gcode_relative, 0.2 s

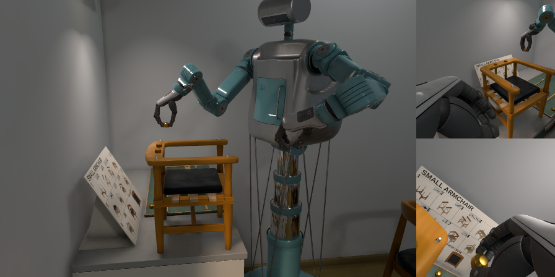R 540 -111 1146, 0 -2 -100, 86 -52 1, 18, tips 15 29 124, 24 62 125, 6 62 125. L 404 493 1174, -29 -53 -80, -83 55 -6, 8, tips 15 -35 124, 24 -58 125, 6 -59 125. Base. Camera 996 1182 1387, -44 -87 -22, -89 45 -1

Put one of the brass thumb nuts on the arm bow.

T1 G91 G1 X27.4 Y34.3 Z-10.7 A0.1 B0.4 C5.2 S2.8
